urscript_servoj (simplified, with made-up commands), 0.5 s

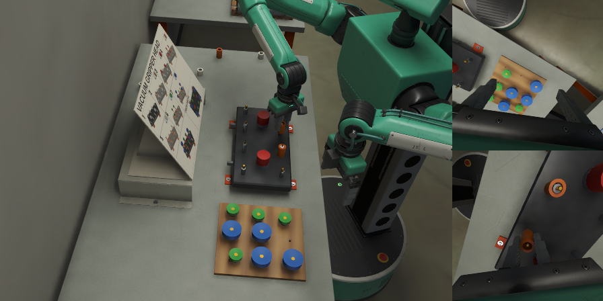R joints 112 19 -108 125 -79 70 -6, 389 -19 82, 1 -1 -100, 96 29 0, 23. L joints -8 120 24 120 123 -87 37, 425 382 264, 0 0 -100, 0 100 0, 110. Torso joints 580. Base. Camera 945 1016 1151, -23 -65 -72, -96 28 5
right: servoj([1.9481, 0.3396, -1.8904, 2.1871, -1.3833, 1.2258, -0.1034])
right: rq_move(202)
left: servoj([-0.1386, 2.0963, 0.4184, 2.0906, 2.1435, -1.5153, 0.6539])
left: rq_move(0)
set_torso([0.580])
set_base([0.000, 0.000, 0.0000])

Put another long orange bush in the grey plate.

right: servoj([1.9217, 0.3318, -1.9118, 2.1862, -1.4187, 1.2090, -0.0906])
right: rq_move(167)
set_base([0.000, 0.000, -0.0002])
